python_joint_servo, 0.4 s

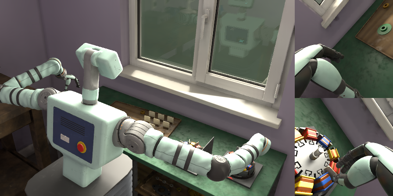R joints 21 81 -13 73 114 -55 -15, 523 -571 844, 6 -1 -100, 97 22 6, 12, tips 13 27 104, 20 51 106, 5 51 105. L joints -33 75 55 128 104 -83 43, 357 457 970, 0 0 -100, -100 0 0, 81, tips 13 10 103, 18 -89 104, 3 -90 105. Torso joints 191. Base. Camera -662 -787 1782, 72 50 -49, 58 -82 1
right.servo_j([0.373, 1.409, -0.225, 1.266, 1.997, -0.957, -0.264])
right.gripper.move(0.012)
right.move_thumb(0.013, 0.027, 0.104)
right.move_index(0.020, 0.051, 0.106)
right.move_middle(0.005, 0.051, 0.105)
left.servo_j([-0.570, 1.305, 0.963, 2.237, 1.816, -1.440, 0.755])
left.gripper.move(0.081)
left.move_thumb(0.013, 0.010, 0.103)
left.move_index(0.018, -0.089, 0.104)
left.move_middle(0.003, -0.090, 0.105)
torso.move(0.191)
base.move(0.000, 0.000, 0.000)

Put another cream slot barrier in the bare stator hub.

right.servo_j([0.375, 1.498, -0.225, 1.383, 1.987, -0.965, -0.120])
right.gripper.move(0.018)
right.move_thumb(0.013, 0.024, 0.104)
right.move_index(0.020, 0.054, 0.106)
right.move_middle(0.005, 0.054, 0.105)
left.servo_j([-0.569, 1.306, 0.962, 2.236, 1.816, -1.439, 0.755])
